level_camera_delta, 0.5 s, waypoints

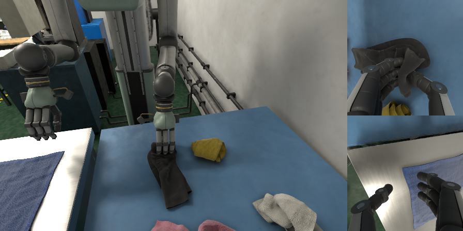R -411 396 429, 4 93 -37, 9 -37 -92, 50, tips 0 -35 145, 23 32 146, 0 33 147, -23 33 146. L -44 511 445, -2 90 -43, -16 42 89, 7, tips 0 10 142, 23 -11 145, 0 -14 146, -23 -10 145. Base. Camera 1378, -1 62 78, 100 2 0

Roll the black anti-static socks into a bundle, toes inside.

R500500500500500500501t500499500i500501500m500500500r500500500 L501502494478500501493t500483491i500508497m500514495r500508497 B500500500
